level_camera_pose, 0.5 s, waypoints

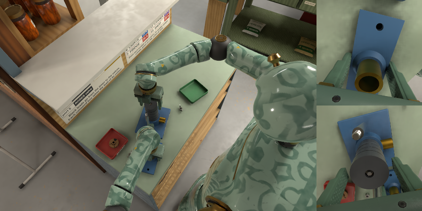R -73 783 489, 0 100 0, 96 0 -27, 74. L -76 929 303, -1 100 0, 96 0 -27, 58. Base. Camera 942, -4 85 53, 100 5 0
R482696372500600500596500473074 L481732326499600500596500473058 B500500500

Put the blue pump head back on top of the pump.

R488684375500600500598500481074 L481716326499600500596501473047
